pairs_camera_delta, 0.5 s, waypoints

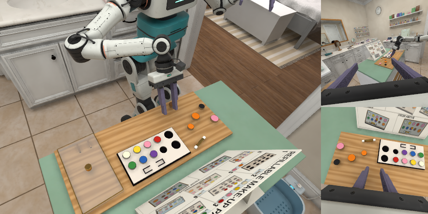R 38 8 813, 13 86 49, -84 36 -42, 42. L 453 -485 943, -30 82 -48, -95 -27 13, 128. Base. Camera 706, 10 -64 -76

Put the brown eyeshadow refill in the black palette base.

R: position x=+19 y=-38 z=+65 rotation rx=+1.0 ry=-0.4 rz=+0.1 | L: position x=+0 y=+0 z=+0 | base forward=+0 left=+0 turn_left=+0.0
